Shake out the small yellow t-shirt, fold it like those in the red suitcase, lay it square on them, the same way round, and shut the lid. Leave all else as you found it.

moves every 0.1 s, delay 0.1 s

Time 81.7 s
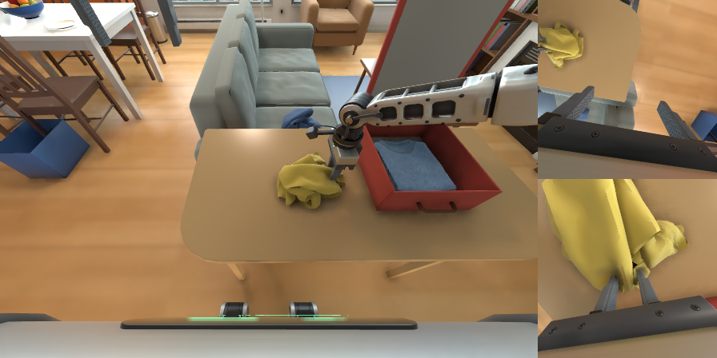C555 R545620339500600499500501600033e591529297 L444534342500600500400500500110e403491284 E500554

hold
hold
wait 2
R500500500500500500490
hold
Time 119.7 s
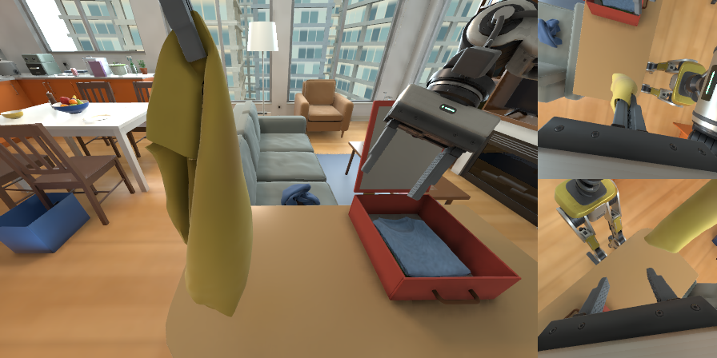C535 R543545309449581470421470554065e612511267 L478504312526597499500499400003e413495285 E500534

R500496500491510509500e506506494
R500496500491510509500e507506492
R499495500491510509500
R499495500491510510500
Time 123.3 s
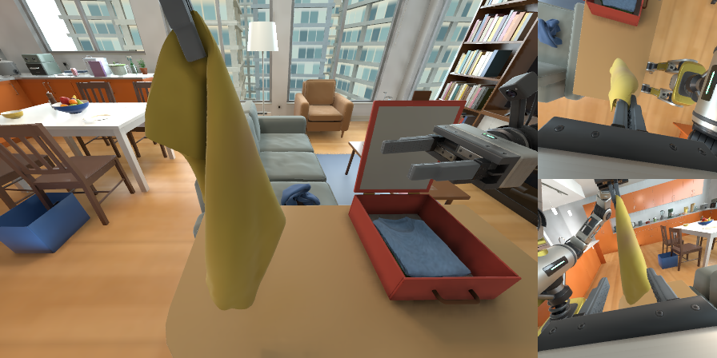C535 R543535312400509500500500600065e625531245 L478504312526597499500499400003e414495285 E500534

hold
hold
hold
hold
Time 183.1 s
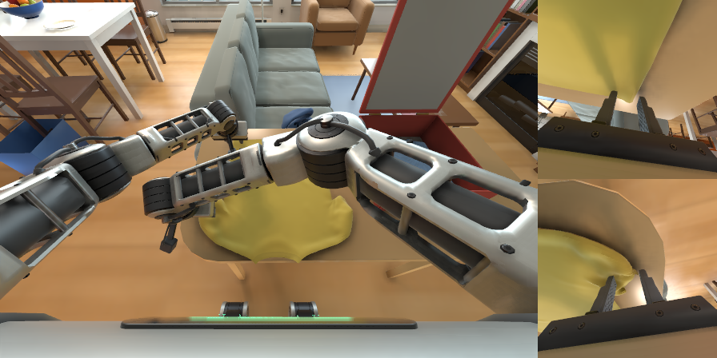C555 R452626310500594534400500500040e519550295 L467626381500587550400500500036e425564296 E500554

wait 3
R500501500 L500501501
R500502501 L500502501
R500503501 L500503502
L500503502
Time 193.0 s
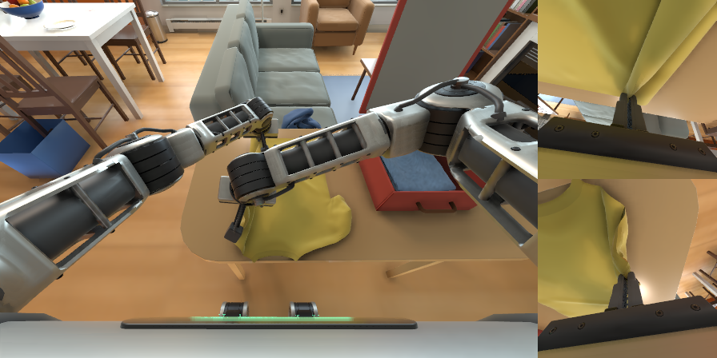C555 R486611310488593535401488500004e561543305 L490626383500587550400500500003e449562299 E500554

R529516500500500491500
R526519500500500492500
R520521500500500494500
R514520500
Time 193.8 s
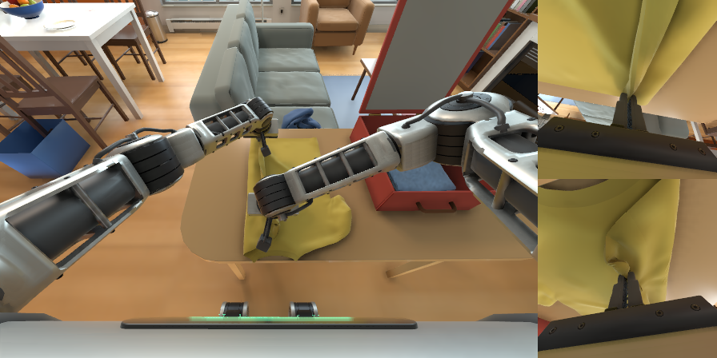C555 R500625310500594535400500500004e566548303 L490626382500587549400500500003e449562299 E500554

hold
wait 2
R503499500500500500514 L503500500500499500514
R507499500499501500532 L506499500501499500531
R508499500 L507498501
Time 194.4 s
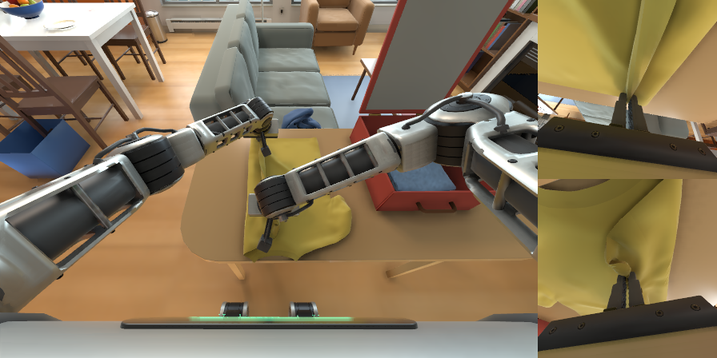C555 R501625310500594534400500500032e568547303 L491626382499587550400500500031e450562299 E500554

R507498500 L506498501
R508497500 L506497500
R508495500 L507495500
R508494500 L506494500
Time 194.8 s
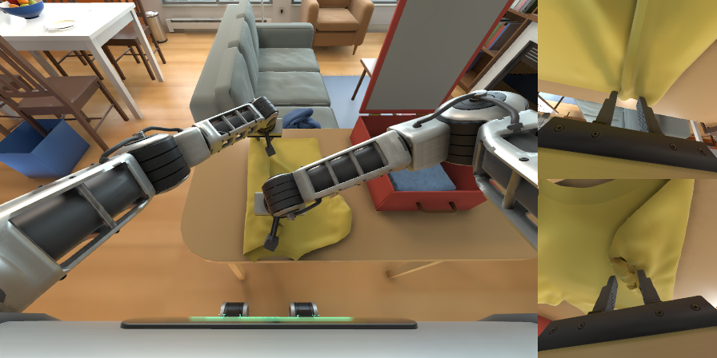C555 R504624310500594534400500501036e571546303 L494624383499586550400500499034e452561299 E500554

R507494500 L506494500
R507494500 L506494500
R508492501 L506492499
R510486500 L503487495
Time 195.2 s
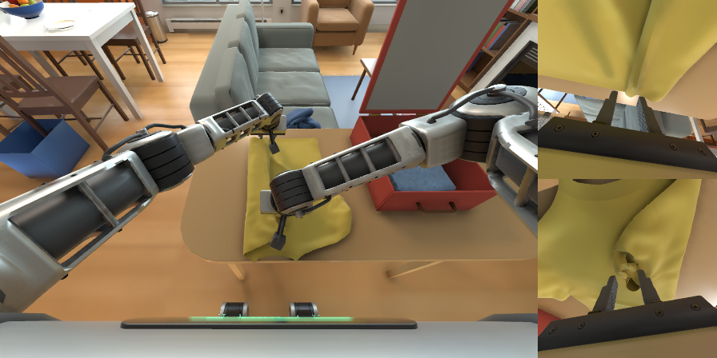C555 R507621310500594534400500501036e575543302 L497622383499586550400500499034e454559299 E500554

R512480500 L500480491500500499500e479497505
R514477500 L498477489
R514477500500500499500 L498476488
R514477500 L499477488
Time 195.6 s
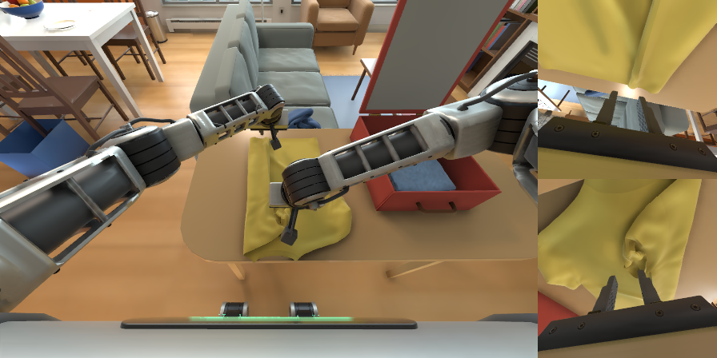C555 R513612310500594534400500501036e581537301 L497613379500586550400500499034e445558301 E500554

R514477502 L497478488
R517481510 L489480482498500500500
R519485518 L479482476497500500504
R520487521 L474484474497500500500
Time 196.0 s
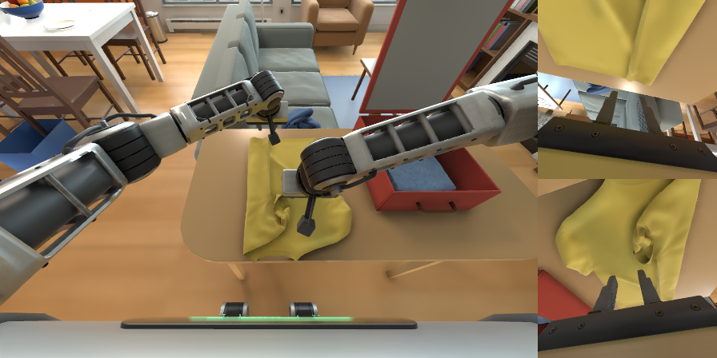C555 R520603313500594534400500500036e590530297 L493603372500587549400500499034e434558301 E500554

R521487522 L474485473497500500503
R521487522 L474485473497500501500e466496494
R521486521 L474485473496500501500
R521486521 L473484473496500500500
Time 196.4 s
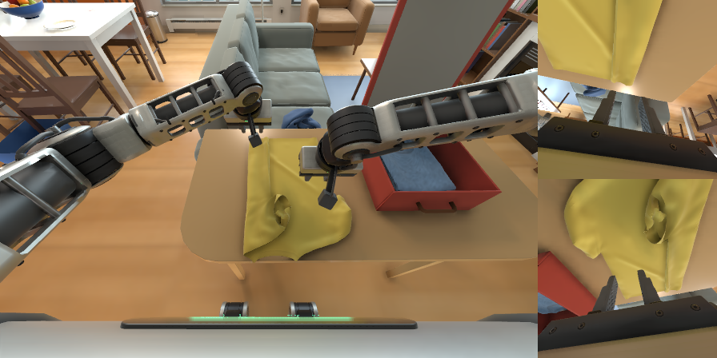C555 R529597322500594534400500500036e598526292 L482596360500589546400500500040e419556298 E500554

R520487522 L474484472497500500504
R521487522 L474485472497500500500
R521487522 L474485473496500500500
R521487522 L474484473496500500500
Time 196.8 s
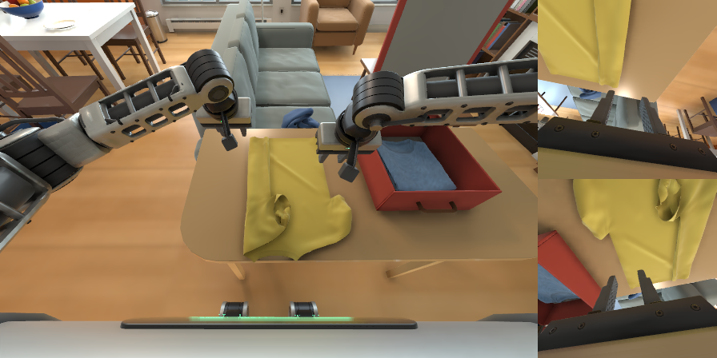C555 R539590333500594534400500500036e604523287 L469588346500591541400500500044e406555292 E500554

R520487521 L474484473496500500504
R520487521 L474484473496500500500
R521486521500500500497 L474484473497500500500
R521486522 L474484473497499500500
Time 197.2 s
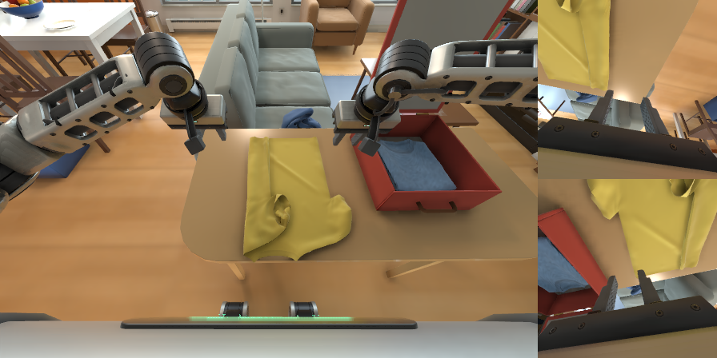C555 R548585342500594534400500500033e607521283 L458580334500593537400500500048e395552286 E500554

R519488520 L476485475497499500500
R512493512 L485491485497500500500
R504497504
hold
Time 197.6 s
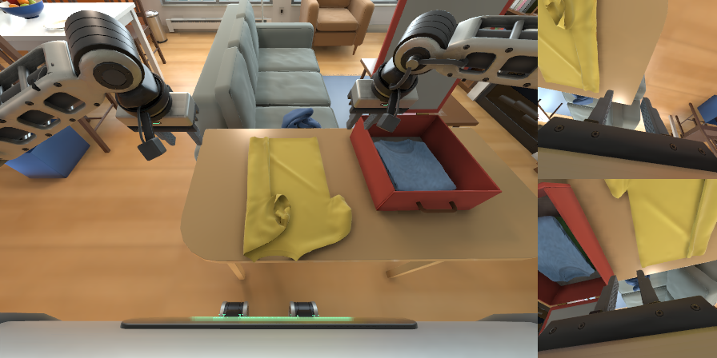C555 R553581348500594533400500500033e608520283 L451576327500594534400500500048e389549281 E500554

hold
R500500500 L514508493499500500500e508502507
L529515486497500500500e517503515
L535517484496500500500e521503518
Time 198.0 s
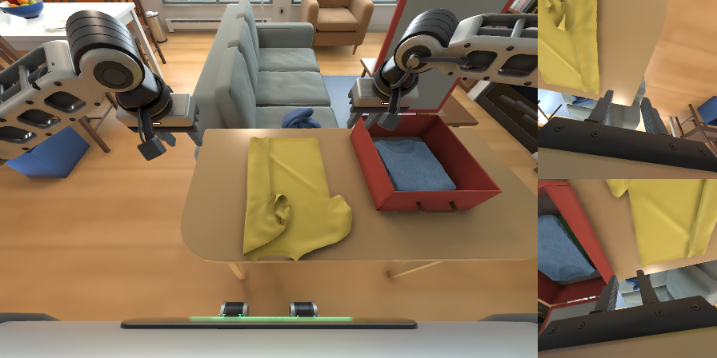C555 R553581348500594534400500500033e608520283 L456579325500594533400500500048e393550284 E500554

L534517484496500500497e521500518
L534518483496500500500e522500518
L534517484496500500500e524498518
L534517484496500500500e526503516
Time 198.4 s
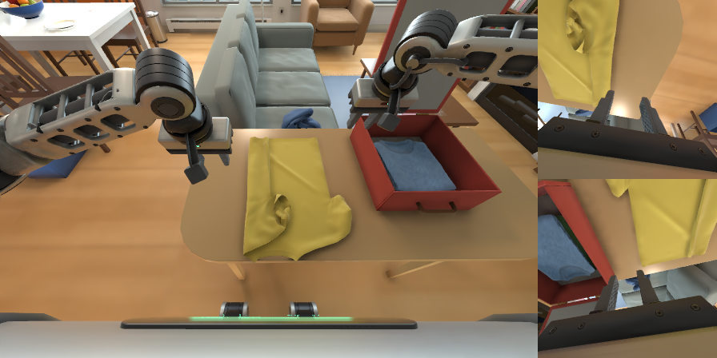C555 R553581348500594534400500500033e608520283 L470586318500596527400500499045e403550292 E500554

L534517483496501500500e529507514
L534518483496500500500e529504514
L534518484496500500496e530502513
L534517484496500500500e531506510
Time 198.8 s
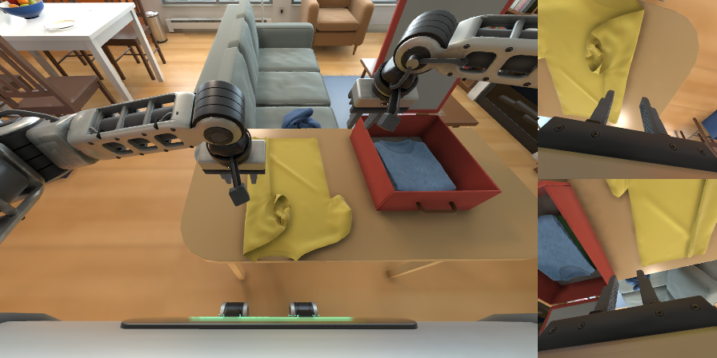C555 R553581348500594534400500500033e608520283 L485594311499598522400499499045e416552298 E500554

L534517483496500499500
L534517483496500499500
L531516485496501500500
L519509491
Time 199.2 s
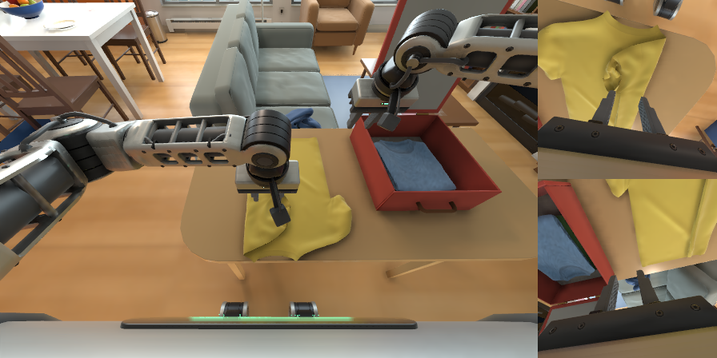C555 R553581348500594534400500500033e608520283 L502602303499599515400499500041e431557300 E500554

L506503497
L500500500
L500500500
L499501500499500499487
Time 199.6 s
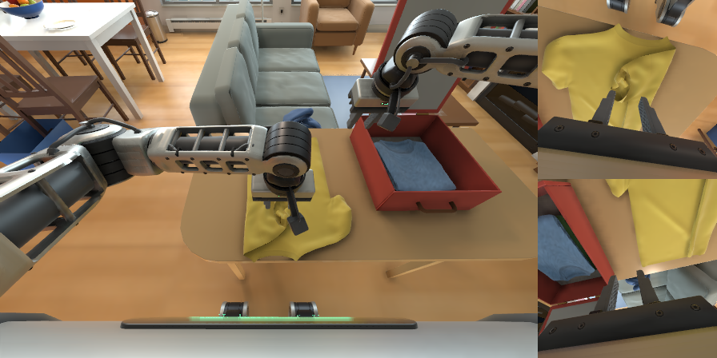C555 R553581348500594534400500500033e608520283 L503603302499599514400499500041e432558300 E500554

L494509504498500499500
L489517507498500498482
L487521508497500497500
L487520509497500497491
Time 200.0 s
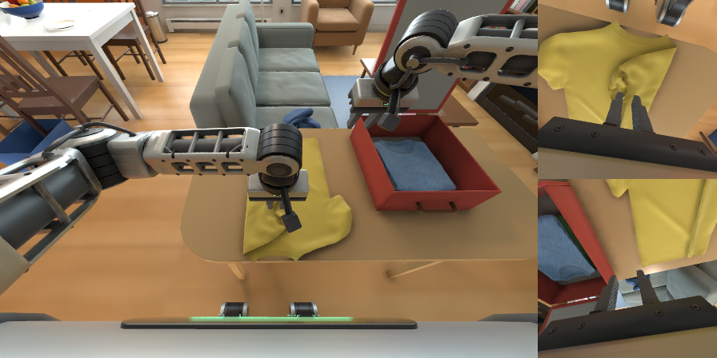C555 R553581348500594534400500500033e608520282 L500608304502599512400502500016e426560298 E500554

L487520509497500497500
L488520508497500498500
L493518505498500499500
L498516502
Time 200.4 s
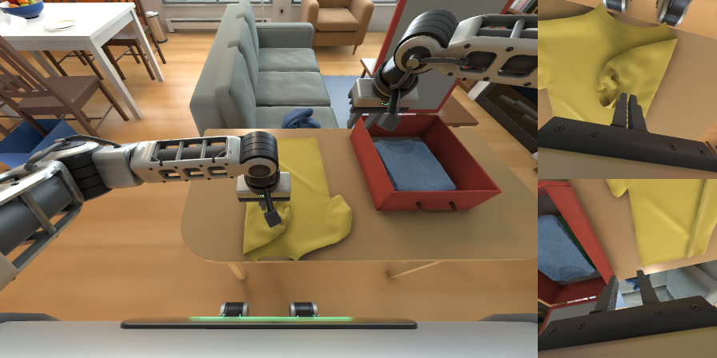C555 R553581348500594534400500500033e608520282 L495617308505600507400505500004e420563295 E500554

L500515501
L500515501
L500515501
L501514501
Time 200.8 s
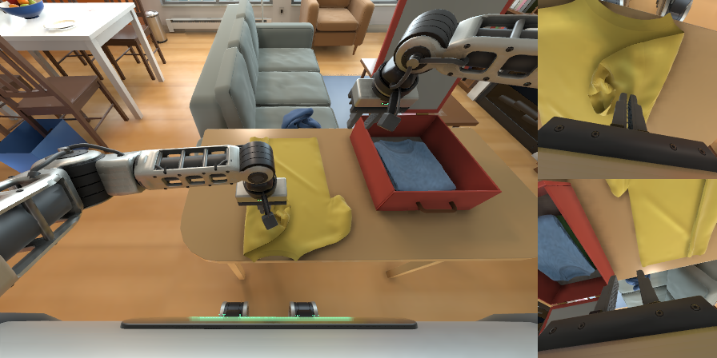C555 R553581348500594534400500500033e608520282 L495624308505600507400505500004e421566293 E500554

L501509500e501501500
hold
hold
hold
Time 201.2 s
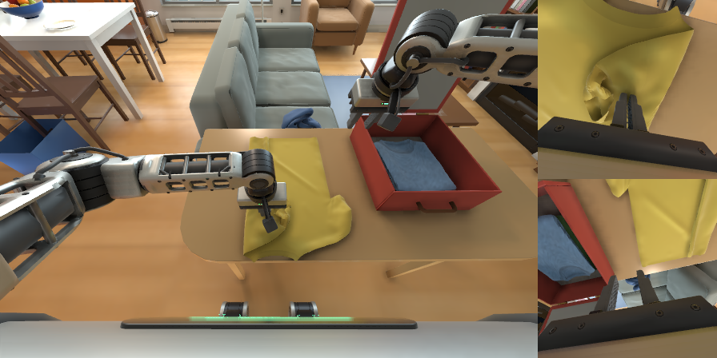C555 R553581348500594534400500500033e608520283 L495627309505600507400505500004e421566293 E500554

hold
L500501500
L500502500
L500503500
L500502500
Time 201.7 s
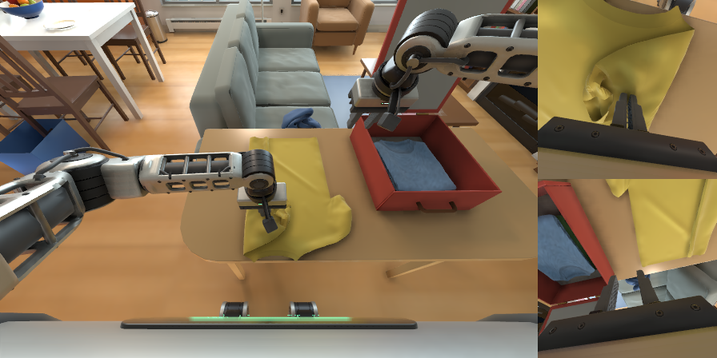C555 R553581348500594534400500500033e608520283 L495627309505600507400505500004e421566293 E500554

L500502500
L500502500
hold
hold
L501501500500500500509
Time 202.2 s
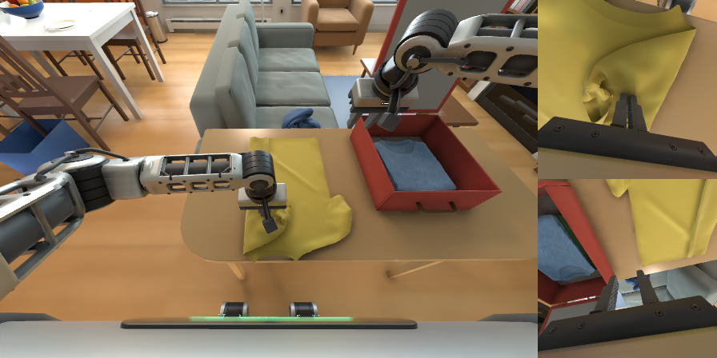C555 R553581348500594534400500500033e608520283 L495628309505600507400505500004e421567293 E500554

L503501500
L505501500500500500510
L506501500
L505501500500499500509
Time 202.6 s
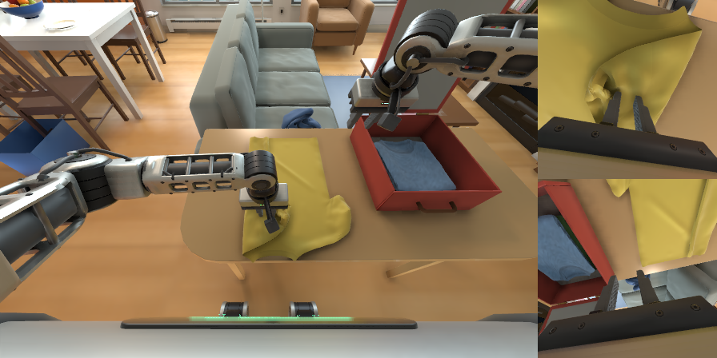C555 R553581348500594534400500500033e608520283 L497628309505600507400505500023e423567293 E500554

L505501500
L505501500500500500509
L506501500
L506501500500500500510
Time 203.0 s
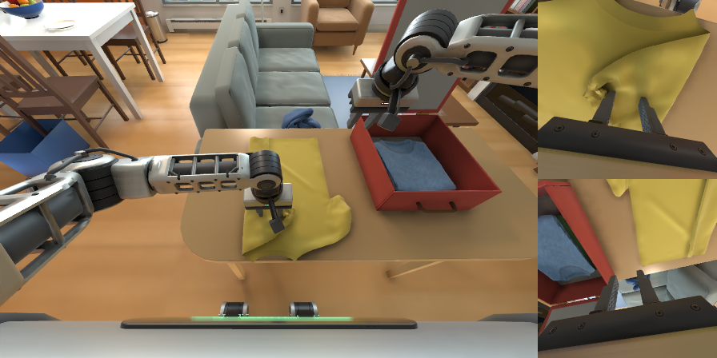C555 R553581348500594534400500500033e608520283 L499628309505600507400505500041e425567294 E500554

L506501500
L505501500500500499509
L505501500
L506501500500500500509
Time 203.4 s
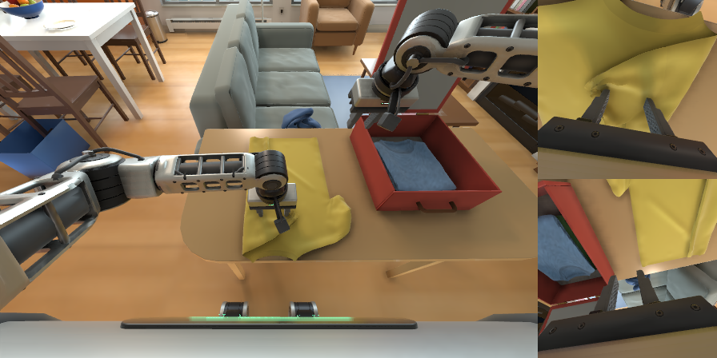C555 R553581348500594534400500500033e608520283 L501628309505600507400505500061e427567294 E500554

L506501500
L506501500500500499510
L506501500
L505501500500500500509
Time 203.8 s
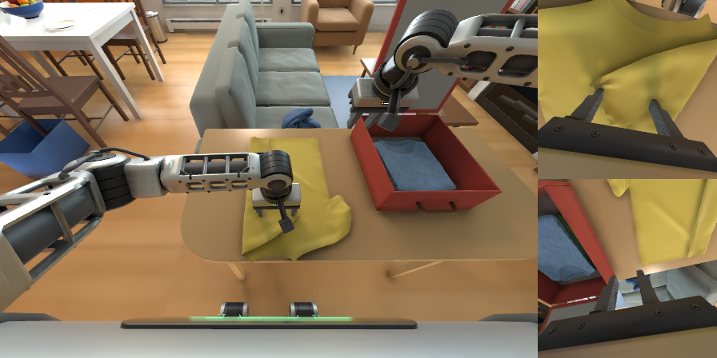C555 R553581348500594534400500500033e608520283 L503627309505600507400505500080e430568295 E500554

L506501500
L506501500500500499509
L506501500
L504501501
